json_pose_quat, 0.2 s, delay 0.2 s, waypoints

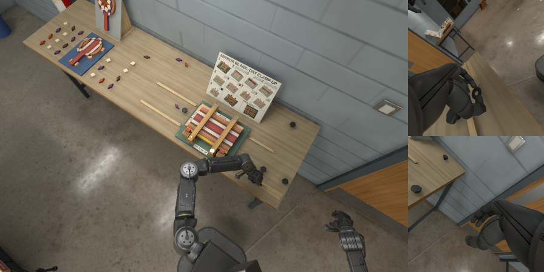R 523 -290 231, -1 0 -100, 100 0 -1, 27, tips 12 20 104, 20 59 105, 5 59 105, -8 34 56, -18 33 50. L 525 87 43, 1 0 -100, 0 100 0, 9, tips 15 -24 91, 15 -54 91, 5 -36 57, -8 -35 51, -18 -33 46. Base. Camera 137 158 1355, 32 23 -92, 57 -82 0
{"right": {"position": [0.523, -0.290, 0.231], "rotation": [0.003, -0.707, -0.707, 0.002], "gripper": 0.027, "thumb": [0.012, 0.020, 0.104], "index": [0.020, 0.059, 0.105], "middle": [0.005, 0.059, 0.105], "ring": [-0.008, 0.034, 0.056], "little": [-0.018, 0.033, 0.050]}, "left": {"position": [0.525, 0.087, 0.043], "rotation": [0.003, 0.000, 1.000, 0.002], "gripper": 0.009, "thumb": [0.015, -0.024, 0.091], "index": [0.015, -0.054, 0.091], "middle": [0.005, -0.036, 0.057], "ring": [-0.008, -0.035, 0.051], "little": [-0.018, -0.033, 0.046]}, "base": [0.000, 0.000, 0.000]}

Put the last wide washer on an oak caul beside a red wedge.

{"right": {"position": [0.523, -0.289, 0.231], "rotation": [0.002, -0.707, -0.707, 0.003], "gripper": 0.026, "thumb": [0.013, 0.020, 0.104]}, "left": {"position": [0.527, 0.137, 0.113], "rotation": [0.000, -0.052, 0.999, 0.001], "gripper": 0.006, "thumb": [0.014, -0.026, 0.090], "index": [0.014, -0.053, 0.091]}, "base": [0.000, -0.001, 0.000]}
